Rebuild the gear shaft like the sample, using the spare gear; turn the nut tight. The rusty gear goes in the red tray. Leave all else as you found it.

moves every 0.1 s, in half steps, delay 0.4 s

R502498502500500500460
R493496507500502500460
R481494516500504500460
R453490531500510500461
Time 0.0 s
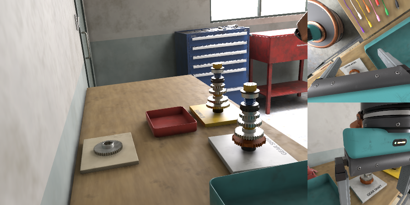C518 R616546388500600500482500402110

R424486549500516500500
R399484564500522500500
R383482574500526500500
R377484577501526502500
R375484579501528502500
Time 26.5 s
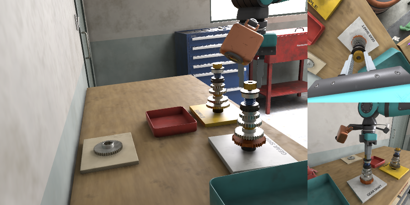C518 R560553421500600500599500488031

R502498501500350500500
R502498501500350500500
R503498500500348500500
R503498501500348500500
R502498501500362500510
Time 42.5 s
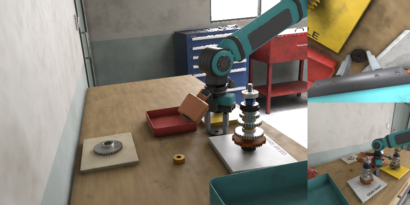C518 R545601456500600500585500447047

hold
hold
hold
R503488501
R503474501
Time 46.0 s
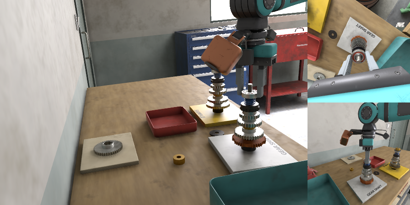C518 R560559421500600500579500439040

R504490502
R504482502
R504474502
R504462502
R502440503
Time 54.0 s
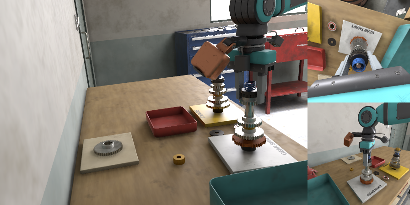C518 R560558421500600500561500421051

R452450473500502500500
R427468461
R410492450
R403516449
R411548452
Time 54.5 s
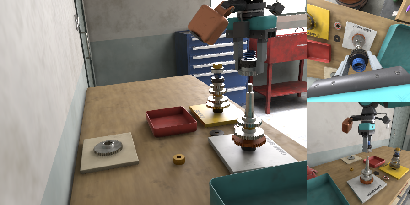C518 R557541420500600500561500421051

R422578458
R436604466499502502500
R451620472
R465630480
R475636486
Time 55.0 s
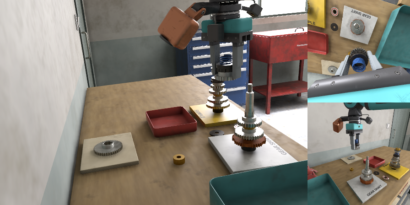C518 R538547409501600500560500420051

R480638490
R483636492
R488630493
R489622494500502500500
R495602496
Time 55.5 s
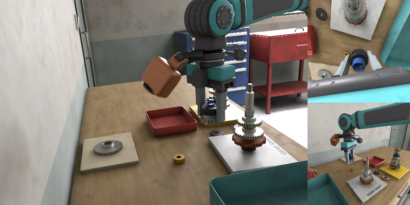C518 R531572405500600500560500420051

R498578499
R502550501
R502528501
hold
hold
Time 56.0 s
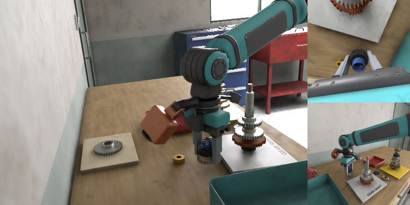C518 R528596404501600500559500419051

hold
E499502
E495517
E486544
E476579
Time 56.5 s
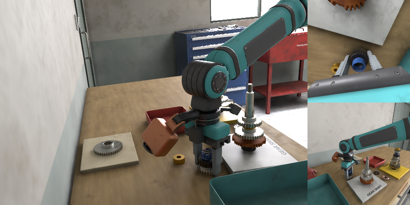C518 R528600404500600500559500419051

E465613
E458636
E455646
E457641
E463622
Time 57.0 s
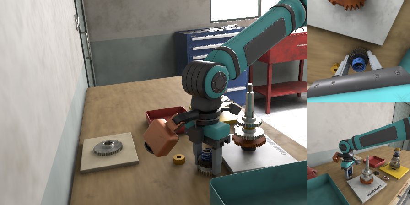C518 R528600404500600500559500419051

E472589
hold
hold
hold
hold
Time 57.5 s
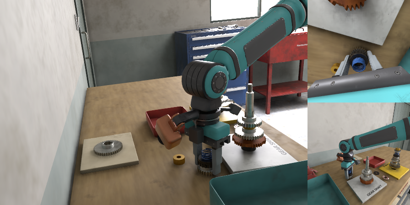C518 R528600404500600500559500419051

hold
hold
hold
R502498501500500500516
hold
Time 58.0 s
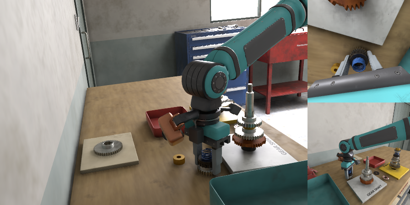C518 R528600404500600500559500419051

hold
hold
R503490502
R503476502
R503452502
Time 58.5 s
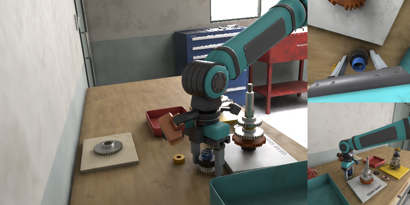C518 R528600404500600500559500419067

R503422502499500502500
R511398506496500505500
R528382516492500511500
R548378530486498519524
R566380541481498528500
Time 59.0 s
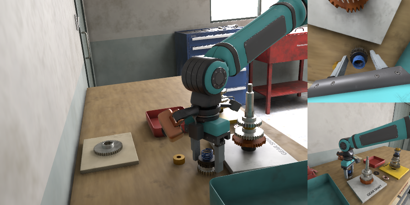C518 R528595404500600500559500419067

R580392550477498532500
R589408554472500537500
R594430557471500539500
R597456562470500539500
R599484561471498540500
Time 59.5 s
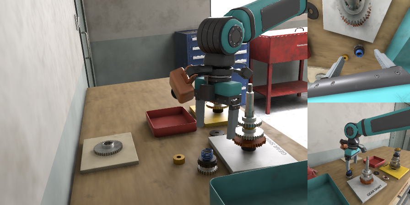C518 R537572409487599491560500420091

R599516562469498541500
R597542559470498540500
R594564557471500540500
R579576548473500535500
R552578528475498530500
